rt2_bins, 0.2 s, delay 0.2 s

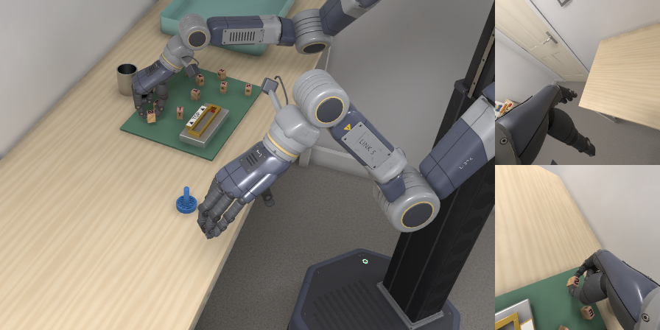R 549 -433 60, 0 0 -100, 99 -14 0, 6, tips 15 31 124, 15 61 125, 7 44 69, -9 40 61, -21 40 55. L 583 119 271, 0 0 -100, -100 0 0, 96, tips 15 12 123, 21 -106 124, 4 -106 125, -13 -107 122, -28 -104 102. Base. Camera 900 698 985, -36 -64 -68, -90 44 7

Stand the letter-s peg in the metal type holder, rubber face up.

0 102 150 133 128 127 76 255 128 128 128 128 128 128 128 128 127 129 129 127 128 129 127 128 128 128 128 128 128 0 128 128 128 128 128 128 128 128 128 128 128 128 128 128 128 128 128 128
